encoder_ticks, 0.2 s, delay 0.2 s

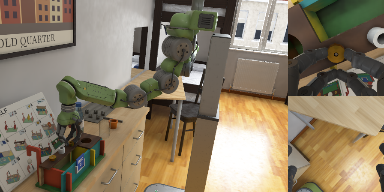R joints 91 -6 96 15 54 -107 81, 161 -721 225, 34 -28 -90, -71 -71 -5, 126, tips 18 -74 147, 18 74 147, -18 74 147, -18 -74 147. L joints 40 14 41 53 52 -137 -106, 463 520 113, 0 0 -100, 47 88 0, 18, tips 18 17 145, 18 -17 146, -18 -2 146, -18 6 145. Torso joints 758. Base. Camera -92 1393 686, 24 -92 -32, -96 -28 9
3082,1975,3143,2221,2667,832,2972,126,18,-74,147,18,74,147,-18,74,147,-18,-74,147,2506,2205,2511,2653,2642,484,843,18,18,17,145,18,-17,146,-18,-2,146,-18,6,145,758,0,0,2048

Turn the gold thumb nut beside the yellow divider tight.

3082,1976,3143,2221,2667,832,2971,126,18,-74,147,18,74,147,-18,74,147,-18,-74,147,2503,2199,2501,2677,2653,466,713,3,18,-21,120,18,35,104,-18,47,95,-18,-43,98,758,0,0,2048
